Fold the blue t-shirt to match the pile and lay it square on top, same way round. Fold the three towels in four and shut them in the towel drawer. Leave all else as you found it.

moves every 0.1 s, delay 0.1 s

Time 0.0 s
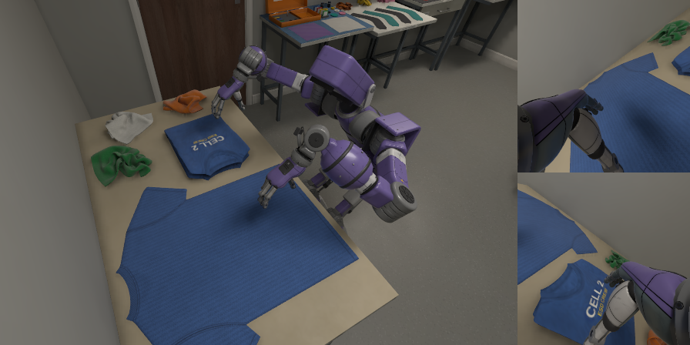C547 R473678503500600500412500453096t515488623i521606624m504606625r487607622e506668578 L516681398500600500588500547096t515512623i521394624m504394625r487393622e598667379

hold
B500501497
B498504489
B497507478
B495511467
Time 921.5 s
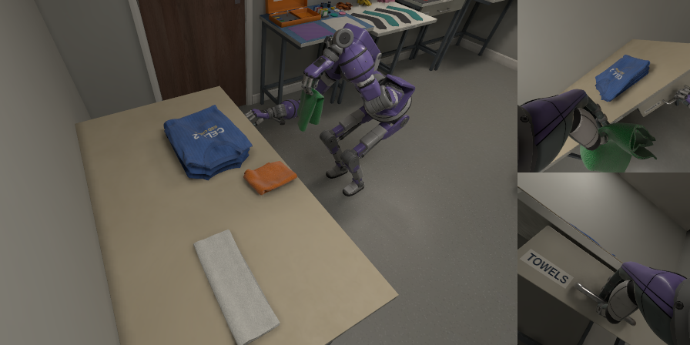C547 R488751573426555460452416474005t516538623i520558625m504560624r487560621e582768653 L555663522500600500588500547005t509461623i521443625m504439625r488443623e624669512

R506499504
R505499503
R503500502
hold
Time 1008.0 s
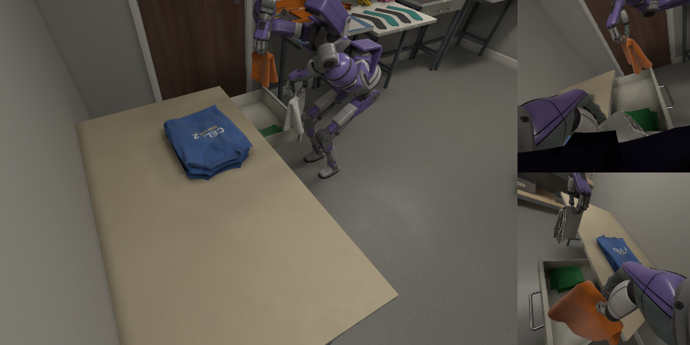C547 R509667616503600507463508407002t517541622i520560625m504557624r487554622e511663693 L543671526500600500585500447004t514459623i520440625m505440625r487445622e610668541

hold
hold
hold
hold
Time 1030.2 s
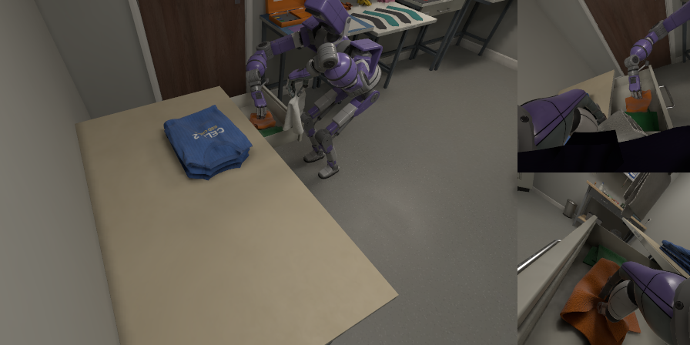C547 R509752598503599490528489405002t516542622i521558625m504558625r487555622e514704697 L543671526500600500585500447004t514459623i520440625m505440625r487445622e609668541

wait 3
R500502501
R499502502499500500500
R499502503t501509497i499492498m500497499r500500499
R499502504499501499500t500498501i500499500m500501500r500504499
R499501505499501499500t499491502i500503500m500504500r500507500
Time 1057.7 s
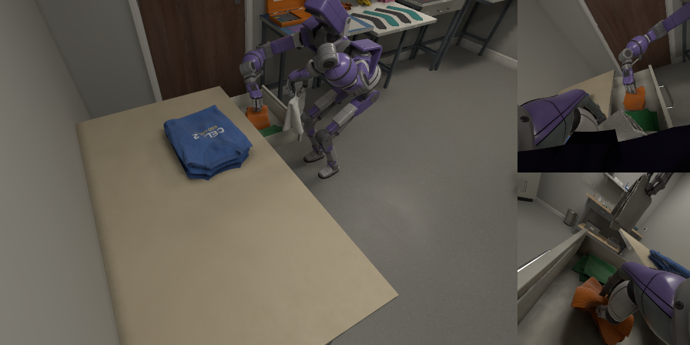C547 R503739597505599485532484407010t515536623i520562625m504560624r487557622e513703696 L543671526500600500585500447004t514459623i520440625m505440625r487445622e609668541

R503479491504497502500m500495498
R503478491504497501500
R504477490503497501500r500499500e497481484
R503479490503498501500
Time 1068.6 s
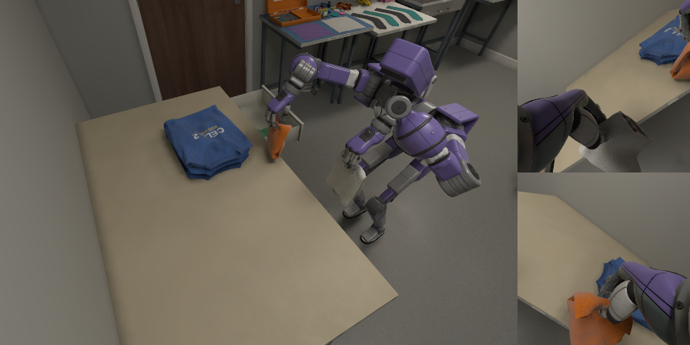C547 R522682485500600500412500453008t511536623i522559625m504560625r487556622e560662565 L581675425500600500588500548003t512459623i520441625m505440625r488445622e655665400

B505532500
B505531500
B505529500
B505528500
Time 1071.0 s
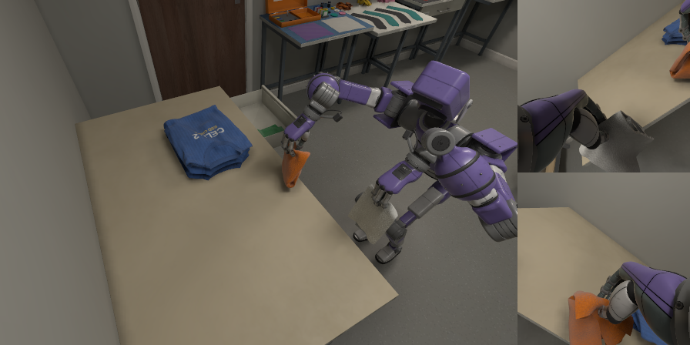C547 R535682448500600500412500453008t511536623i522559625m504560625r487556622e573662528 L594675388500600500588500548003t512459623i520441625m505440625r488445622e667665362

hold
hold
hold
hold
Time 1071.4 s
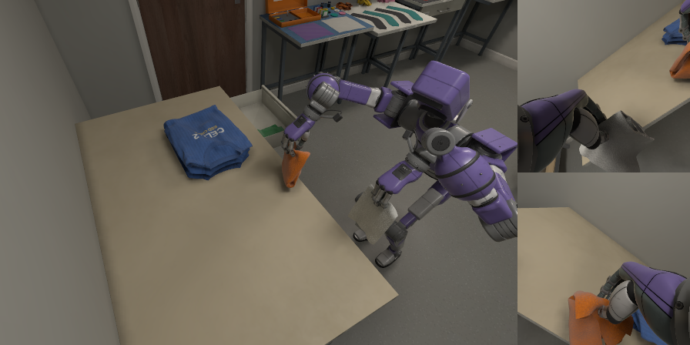C547 R535682448500600500412500453008t511536623i522559625m504560625r487556622e573662528 L594675388500600500588500548003t512459623i520441625m505440625r488445622e668665362

hold
hold
hold
hold
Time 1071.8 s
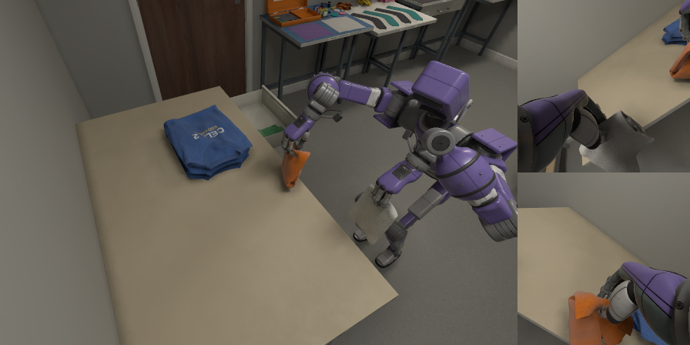C547 R535682448500600500412500453008t511536623i522559625m504560625r487556622e573662528 L594675388500600500588500548003t512459623i520441625m505440625r488445622e668665362

hold
hold
hold
L500503500
L500506500e503500499
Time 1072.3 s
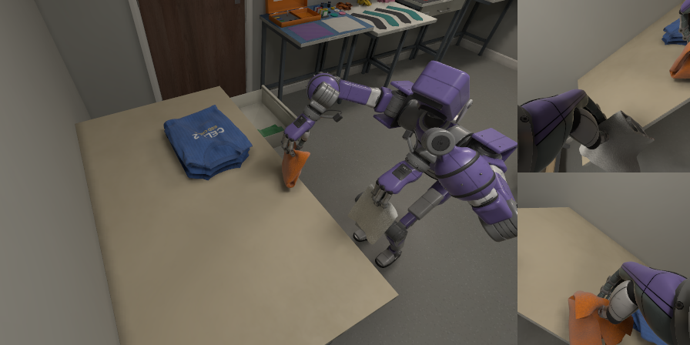C547 R535682448500600500412500453008t511536623i522559625m504560625r487556622e573662528 L594675388500600500588500548003t512459623i520441625m505440625r488445622e668665362

L500510500e506499498
L500512500e507498498
L500517500501500499500e507503497
L500519500
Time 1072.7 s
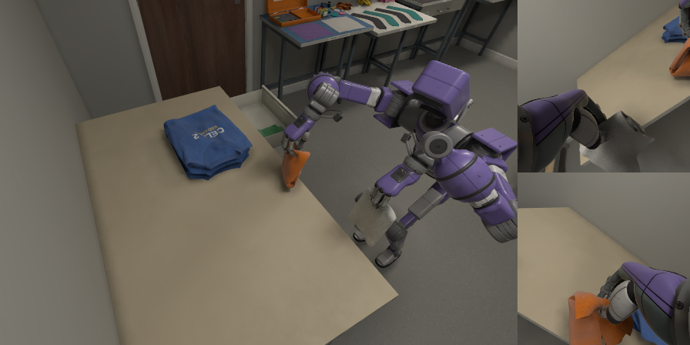C547 R535682448500600500412500453008t511536623i522559625m504560625r487556622e573662528 L594678388500600500588500548003t512459623i520441625m505440625r488445622e670665362

L499521500
L499520501500500499500m500507497
L499521501
L499520500501500499500
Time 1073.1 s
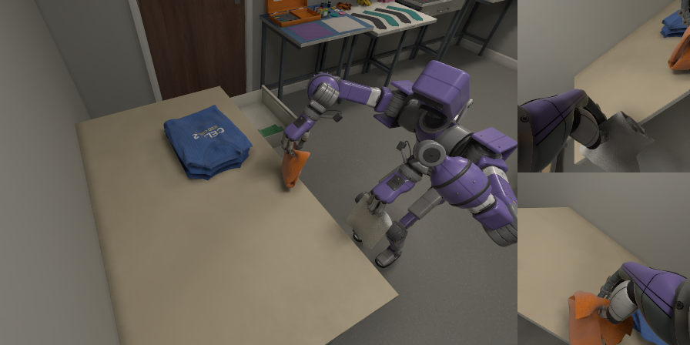C547 R535682448500600500412500453008t511536623i522559625m504560625r487556622e573662528 L593685388501600500588499548003t512459623i520441625m505440625r488445622e671669361

L499520500t505483493
L499521500
L499521500501500499500
L498520500501500498500
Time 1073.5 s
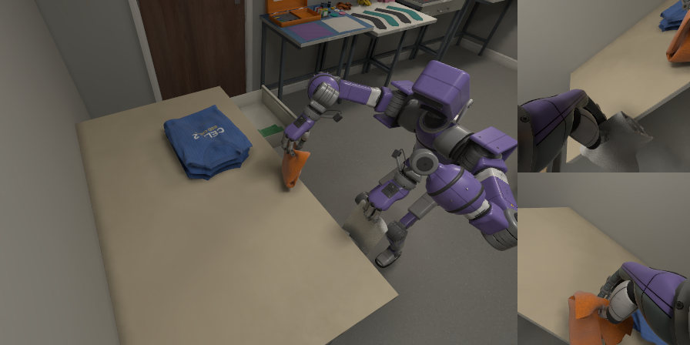C547 R535682448500600500412500453008t511536623i522559625m504560625r487556622e573662528 L593695389502600501588497547003t512459623i520441625m504440625r488445622e672673360

L497520499501500497500
L496521499501500497500
L495520498502500497500
L494520498502500497500i500511496
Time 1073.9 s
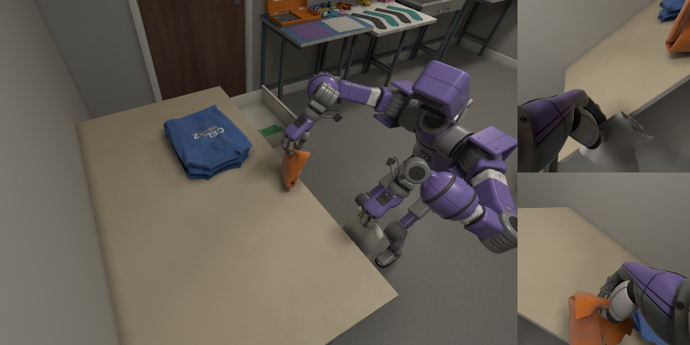C547 R535682448500600500412500453008t511536623i522559625m504560625r487556622e573662528 L592703388506600503588493547003t512459623i520441625m504440625r488445622e672677360

L492519496502500496500e494504502
L490517495502500495500
L486511493503500495500
L483506491503500496500
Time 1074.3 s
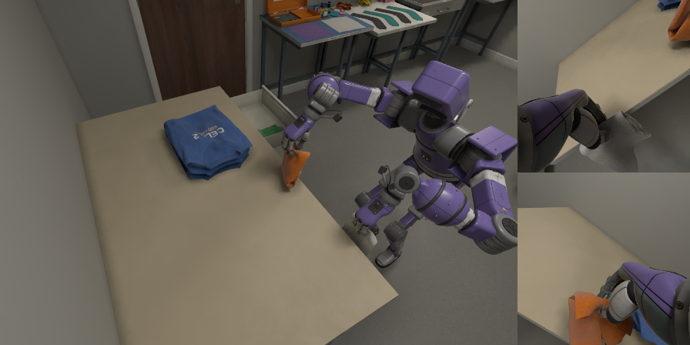C547 R535682448500600500412500453008t511536623i522559625m504560625r487556622e573662528 L589711387512599506587487547003t512459623i521441625m504440625r488445622e669679361

L481503490502499496500
L481502490502499496500
L481501490502500497500
L482501490502500497500
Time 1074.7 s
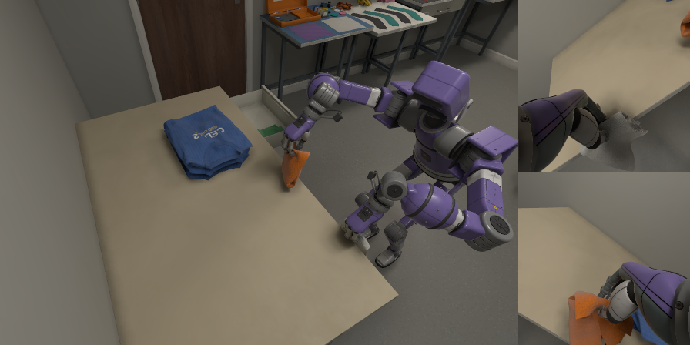C547 R535682448500600500412500453008t511536623i522559625m504560625r487556622e573662528 L583713384518598509586480547003t512460623i521441625m504441625r488445622e662680363

L482502490501500498500
L481502490501500498500
L481502489500500499500
L482502490
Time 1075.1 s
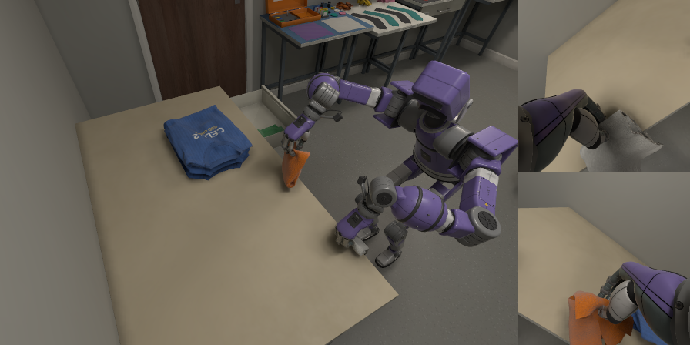C547 R535682448500600500412500453008t511536623i522559625m504560625r487556622e573662528 L574714379522597512585474546003t512460623i521441625m504441625r488445622e656679367

L482503490
L482503490499500501500
L482503491
L483503491
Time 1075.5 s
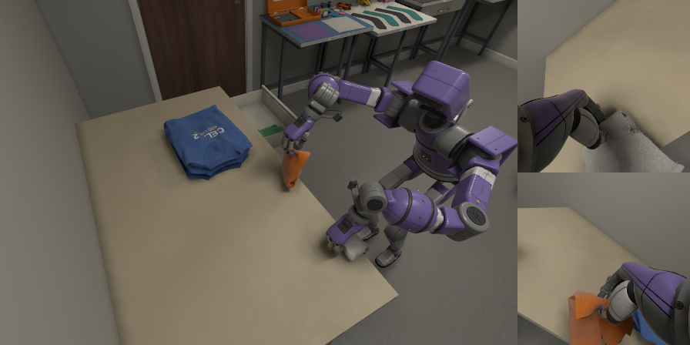C547 R535682448500600500412500453008t511536623i522559625m504560625r487556622e573662528 L568715376523597512585474546003t513459623i521441625m504441625r488445622e650679371

L484502491
L487502492499500501500
L490501495
L493501496
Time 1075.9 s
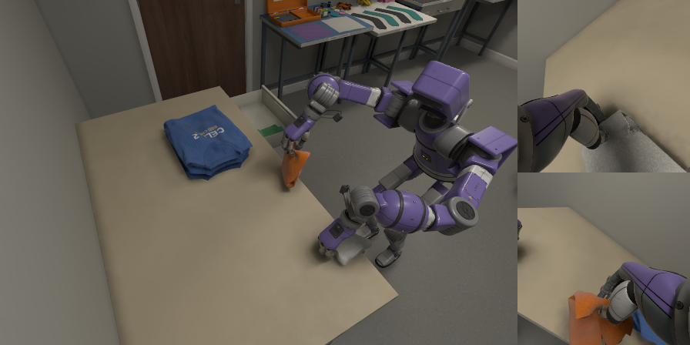C547 R535682448500600500412500453008t511536623i522559625m504560625r487556622e573662528 L560716372522597512585475546003t513459623i521441625m504441625r488445622e644678375

hold
L499501499
L500501500500500501500
hold
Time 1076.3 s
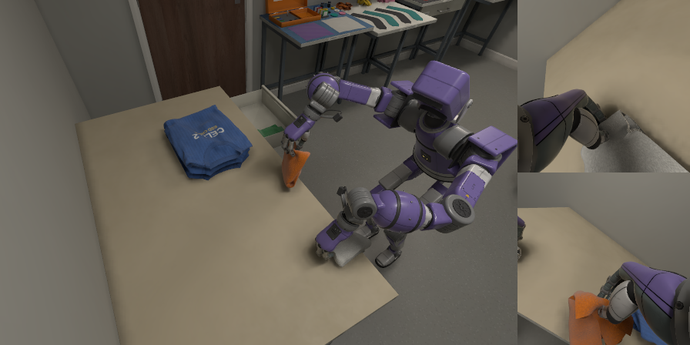C547 R535682448500600500412500453008t511536623i522559625m504560625r487556622e573662528 L559716371522597511585476546003t513459623i521441625m504441625r488445622e643678376

L500500500
hold
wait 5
L499501500499500501500
L498501499498499503500
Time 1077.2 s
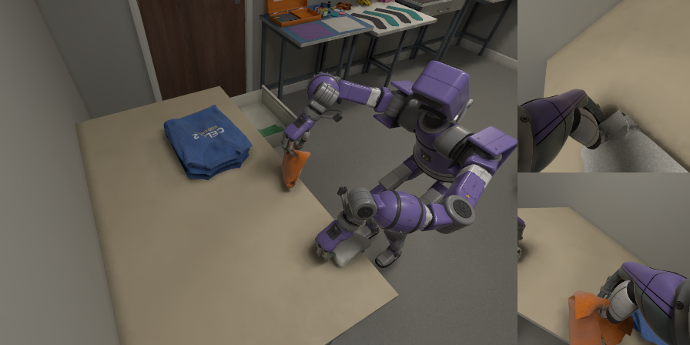C547 R535682448500600500412500453008t511536623i522559625m504560625r487556622e573662528 L559716371521597511586476546003t513459623i521441625m504441625r488445622e643678376

L497501498497499505500
L497501498497500506500
L497501499497500506500t504488496i500509497m500505498r500499500
L498500499497500505500t503500500i500502499m500501499r500496500
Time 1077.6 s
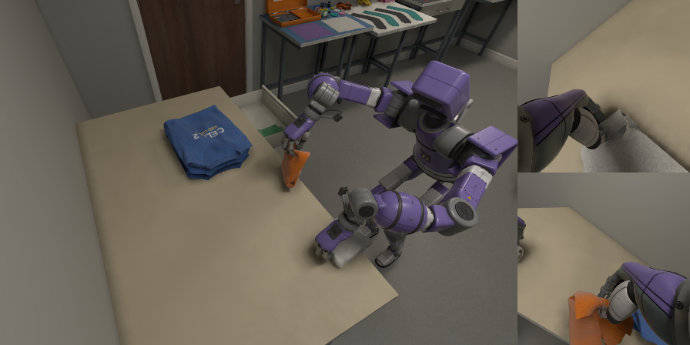C547 R535682448500600500412500453008t511536623i522559625m504560625r487556622e573662528 L557717370516598508586482547003t513459623i521441625m504440625r488445622e645680375

L498499499498500505500t502508502i500498500m500498500r500493500
L498499499498500505500m500499499
L499499499497500505500t502511501i500494500m499495500r500493500
L499499499497500505500t502507500i500498500m499498500r500498500
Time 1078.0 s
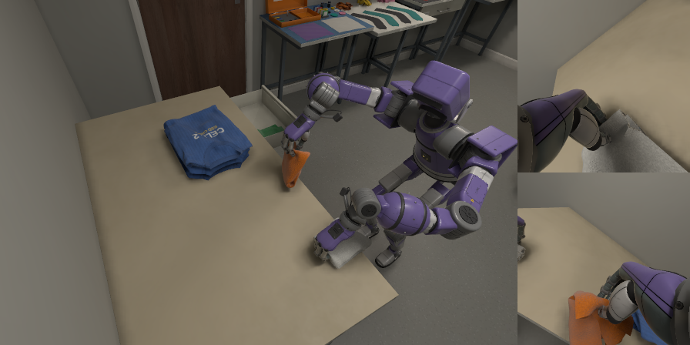C547 R535682448500600500412500453008t511536623i522559625m504560625r487556622e573662528 L556716369508600505587491548011t514466624i521439625m504439625r488439622e647681373

L498499499497500505500t501508500i500494500m500494500r500494500
L497499499498500505500t500502500i500498500m500498500r500498500
L497498499498500505500t499505500i500493500m500494500r500493500
L497497499497500505500t499501500i500498500m500498500r500497500
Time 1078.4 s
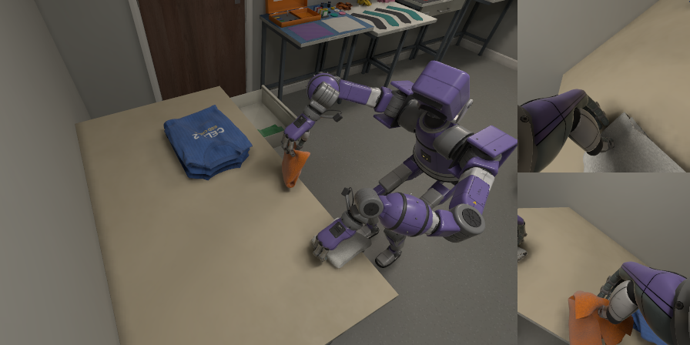C547 R535682448500600500412500453008t511536623i522559625m504560625r487556622e573662528 L555716369501600500588499548025t516474625i521434625m504433625r488433622e650682371

L499494499496500506500t500506500i500493500m500493500r500493499
L501490500496500507500t500502500i500498500m500498500r500498499
L504484501497500507500t500505500i500495500m500495500r500495500e511494492
L506479503497500506500t500502500i500499500m500498500r500498500
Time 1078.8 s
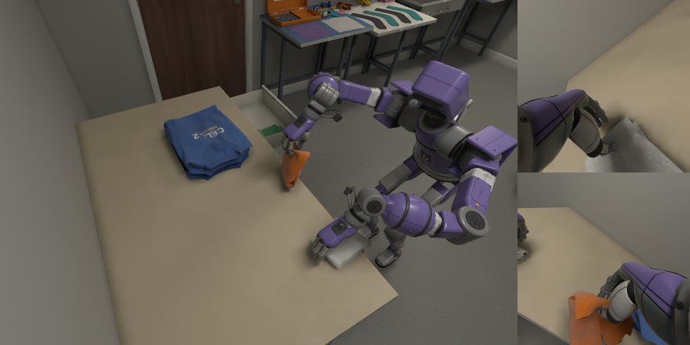C547 R535682448500600500412500453008t511536623i522559625m504560625r487556622e573662528 L554713368493600496587509548035t515478625i521428625m504428625r488427621e652683369

L507475504497500505500t500504500i500496500m500496500r500496500
L508475505497500505500t500502500i500498500m500498500r500499500
L511479506497500507500t500504500i500496500m500497500r500497500
L514483507496500508500t500502500i500498500r500498500
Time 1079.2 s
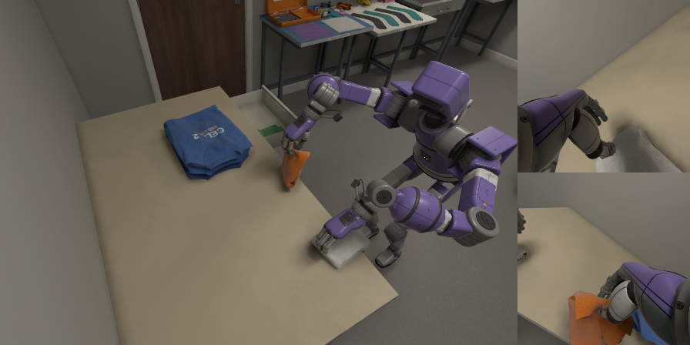C547 R535682448500600500412500453008t511536623i522559625m504560625r487556622e573662528 L557704370485598491586518547042t515482625i521424625m504424625r487424621e656680366

L516490508495500510500t500503500i500498500m500498500r500497500
L516495509494500511500i500498500m500498500
L518499511494500512500t500502500m500498500r500498500
L521500512493500512500t500502500i500498500m500498500r500498500
